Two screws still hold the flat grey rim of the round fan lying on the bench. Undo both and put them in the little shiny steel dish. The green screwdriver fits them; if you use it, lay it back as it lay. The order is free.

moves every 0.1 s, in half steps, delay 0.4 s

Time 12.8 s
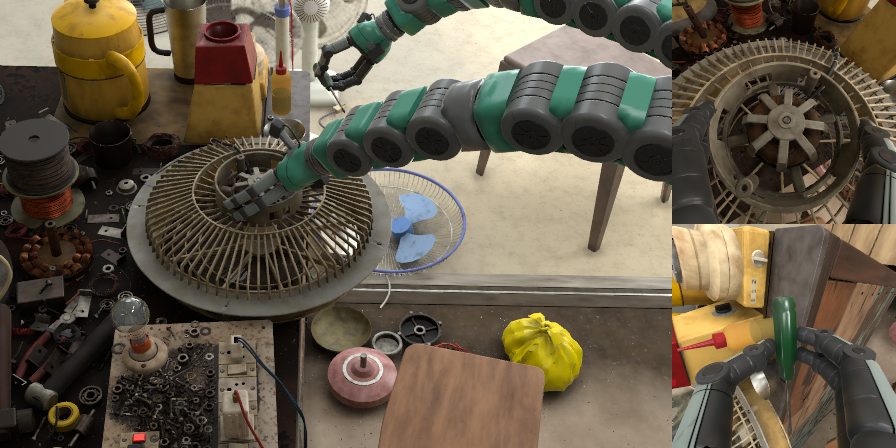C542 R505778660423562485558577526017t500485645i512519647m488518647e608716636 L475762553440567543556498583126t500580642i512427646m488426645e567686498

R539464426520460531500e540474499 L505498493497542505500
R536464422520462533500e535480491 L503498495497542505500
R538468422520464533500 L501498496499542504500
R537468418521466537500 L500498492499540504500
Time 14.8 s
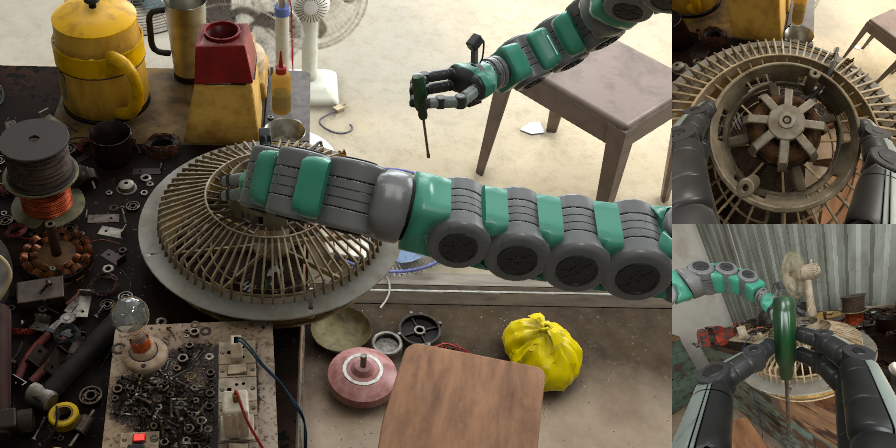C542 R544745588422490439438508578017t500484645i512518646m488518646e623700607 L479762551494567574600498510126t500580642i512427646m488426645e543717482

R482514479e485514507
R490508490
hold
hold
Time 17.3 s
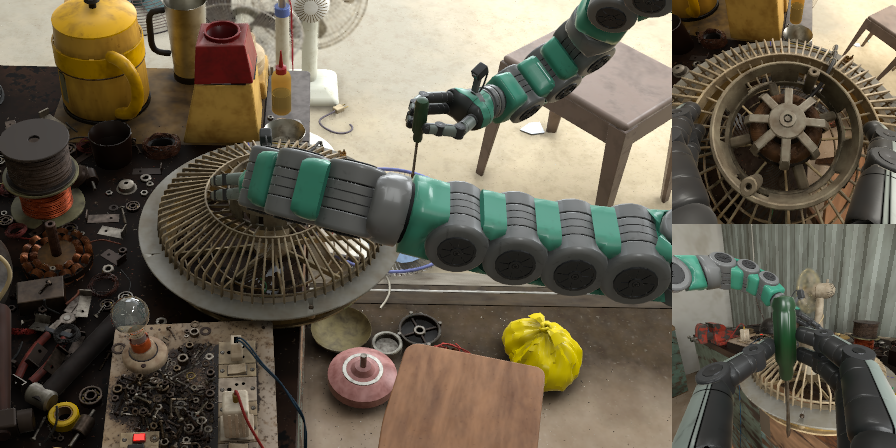C542 R541747576425482437436496577017t500484646i512518646m488518646e618704607 L479762550495567574600500507126t500587638i512414639m488413639e543718481

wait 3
L504490497
L507478497t500499501i500504502m500504502
L516460499497504507500t500493505i500510506m500510506e516478509
L525448505492512514500t500489507i500513507m500513507e522472522
L545442522479532530500t500488506i500512505m500512505e540444549
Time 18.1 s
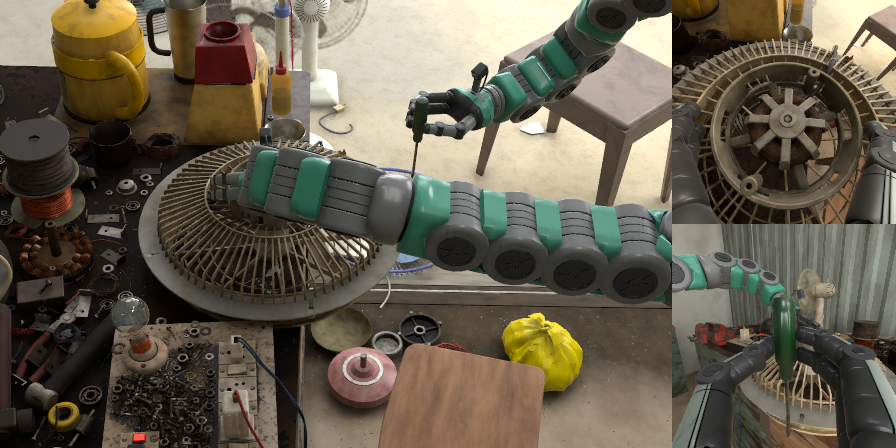C542 R541747576425482437436496577017t500484646i512518646m488518646e618704607 L479761550495567574600500507126t500587638i512414639m488413639e543717482

L562442535468550547500t500489504i500511503m500511503e556410573
L569448544465558549500t500492502i500510501m500510501e564394580
L565454541466556545500i500513500m500513500e556416573
L562460539467556539500t500496500i500512500m500512500e551432568
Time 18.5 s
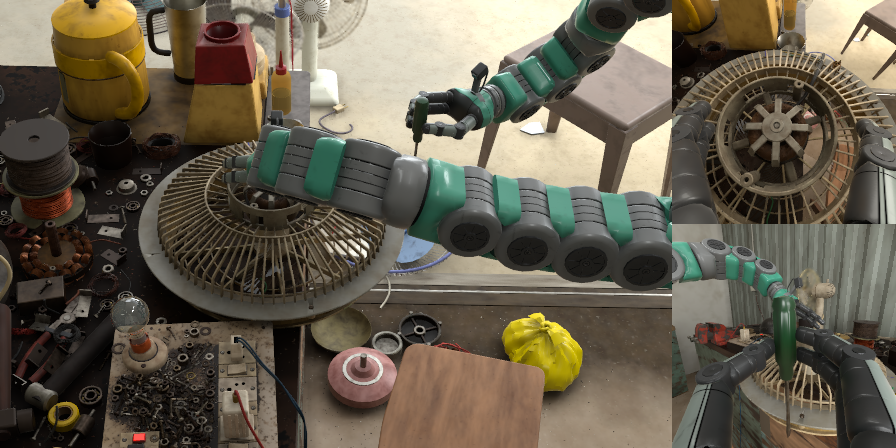C542 R541747576425482437436496577017t500484646i512518646m488518646e618704607 L484752551494571570599511497126t500578644i512425646m488425645e549710486

L558468538468556535500t500493500i500511500m500512500e544454569
L556468536467554531500t500490499i500512500m500512500e542452563
L556472536467554529500t500490499i500512500m500512500e543454565
L558476538466554525500t500491500i500512500m500512500
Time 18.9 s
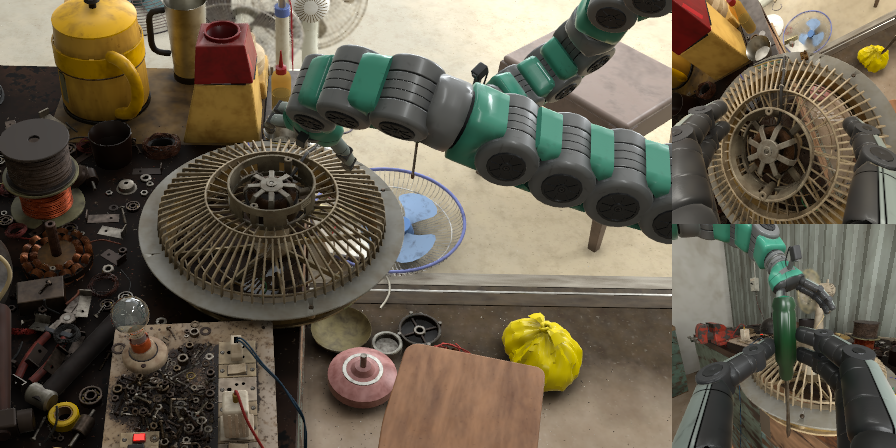C542 R541747576425482437436496577017t500484646i512518646m488518646e618704607 L498742559494583555581536454112t500569646i512441647m488440647e561693501

L558486536465552519500t500491500i500512500m500512500e533482569
L558490540465550517500t500491500i500512500m500512500e537472566
L557488534466548515500t500490500i500512500m500512500e532478563
L557490534467548510500t500490500i500512500m500512500e524502563
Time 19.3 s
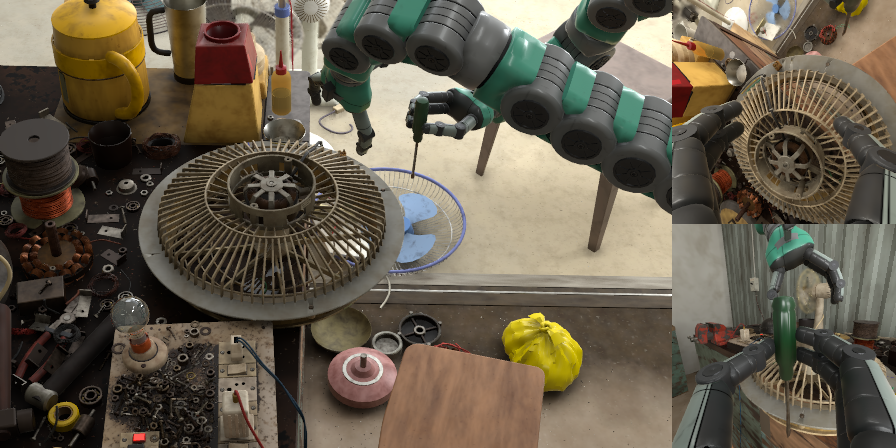C542 R541747576425482437436496577017t500484646i512518646m488518646e618704607 L511736567493593535545534417083t500556646i512456647m488456647e570684514

L557494532469544506500t500490500i500505500m500505500e520502553
Rt500517493i500488496m500486495 L559502523476532501500t500490500i500505500m500505500e532478539
L559508513483518497500t500488500i500504500m500504500e540454519
L556510506489508496500t500488500e537448501
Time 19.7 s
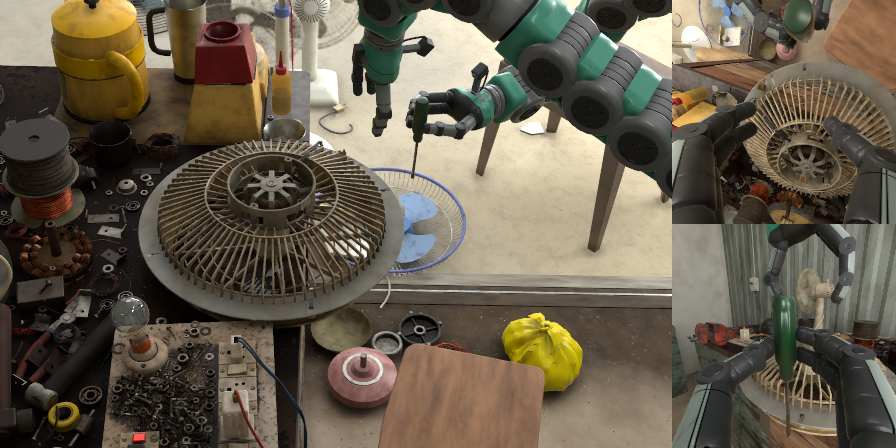C542 R541747576425482437436496577017t500484646i512518646m488518646e618704607 L521734573492598517514518403061t500546646i512468647m488468647e578680528

R500500500 L551508499493502495500t500497499i500504499m500503499e529456494
L541508500497500494500t500490498i500509498m500509498
L529506501t500496500i500499500m500500501
L512504500499500496500t500493499i500503500m500503500
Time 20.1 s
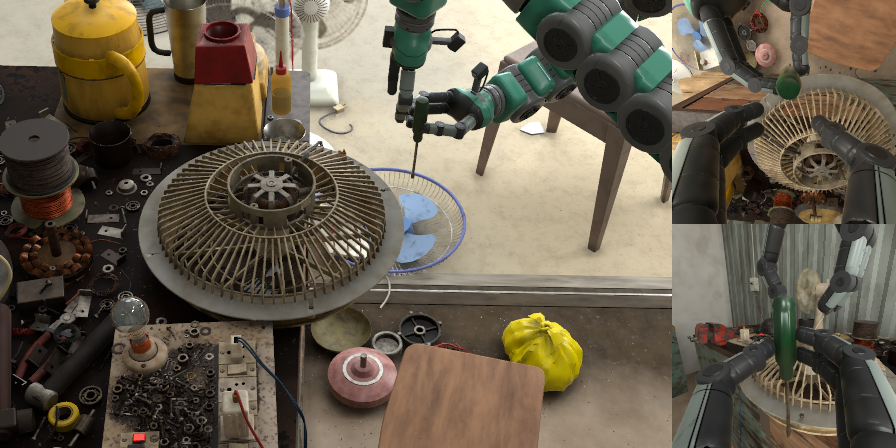C542 R541747576425482437436496577017t500484645i512518646m488518646e618704607 L533736575494600505498505400042t500533646i512473647m488473647e585672532

L504502499t500501501i500496501m500496501
hold
hold
hold
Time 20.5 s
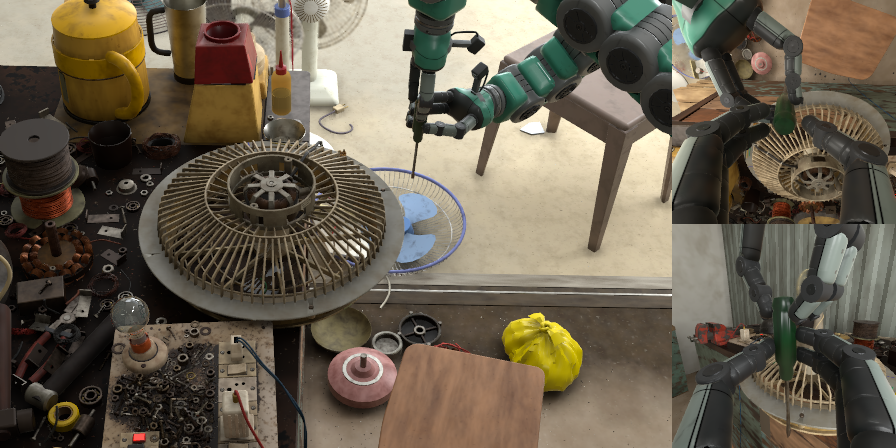C542 R541747576425482437436496577017t500484645i512518646m488518646e618704607 L539737575496600503498503400032t500526645i512477646m488477646e589668531

Lt500497500i500503500m500503500
Lt500495500i500505500m500505500
Lt500495500m500505500
Lt500495500i500505500m500505500
Lt500495500i500505500m500505500
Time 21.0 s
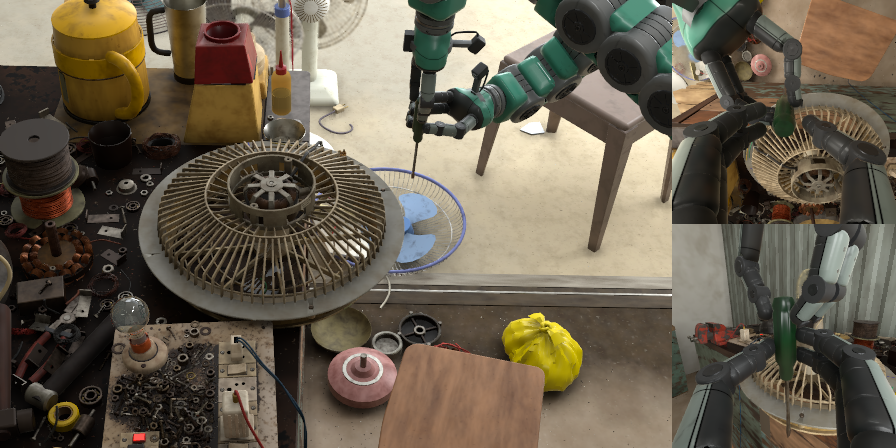C542 R541747576425482437436496577017t500484645i512518646m488518646e618704607 L539737575497600503498503400035t500527646i512475647m488475647e588668532

Lt500495500i500505500m500505500
Lt500495500i500505500m500505500
Lt500500499i500505500m500505500
Lt500501500i500505500m500505500
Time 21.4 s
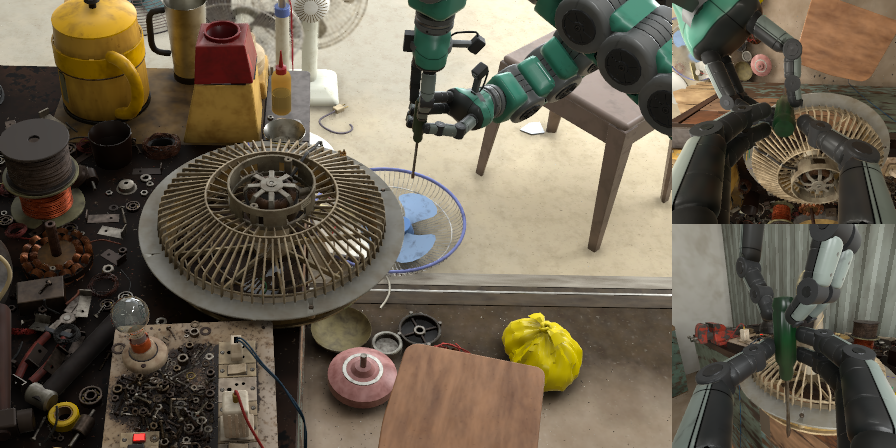C542 R541747576425482437436496577017t500484645i512518646m488518646e618704607 L539737575497600503498503400022t500520645i512481647m488481647e588668532

Li500500499m500502500
Lt500487496i500506497m500506497
L500500500t500476490i500514494m500513494
Lt500470485i500520491m500520490
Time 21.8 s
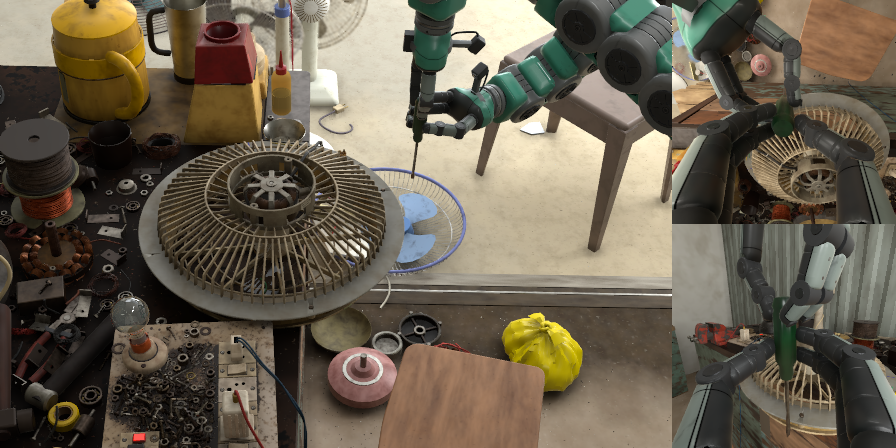C542 R541747576425482437436496577017t500484645i512518646m488518646e618704607 L539737575497600503498503400017t500520646i512486647m488486647e588668532

R500500498 Lt500473485
Li500521491m500521490
Lt500474486
hold
